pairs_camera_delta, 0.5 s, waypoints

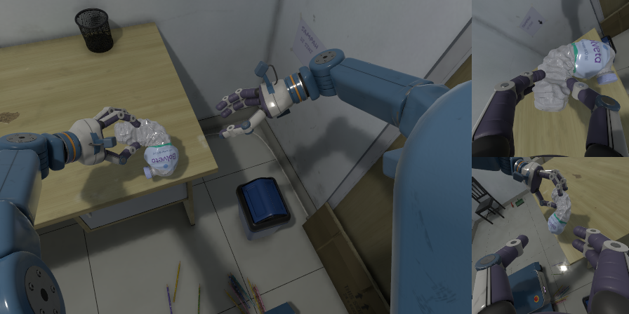R -22 -79 691, -89 37 25, -6 -65 76, 71, tips 0 -44 146, 12 43 146, -12 43 146. L -238 -58 731, 50 -25 83, 8 97 25, 41, tips 0 34 145, 12 -16 146, -12 -32 146. Camera 1500, 9 -53 -85

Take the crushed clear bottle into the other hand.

R: position x=-15 y=+7 z=+4 rotation rx=+0.0 ry=-0.1 rz=+0.1 grip=+1 thumb thumb_x=+0 thumb_y=-1 thumb_z=-1 index index_x=+0 index_y=+0 index_z=+0 middle middle_x=+0 middle_y=+0 middle_z=+0 | L: position x=+84 y=+0 z=-25 rotation rx=+18.8 ry=+0.9 rz=+32.5 grip=-15 thumb thumb_x=+0 thumb_y=-11 thumb_z=-2 index index_x=+0 index_y=+6 index_z=-2 middle middle_x=+0 middle_y=+11 middle_z=-2
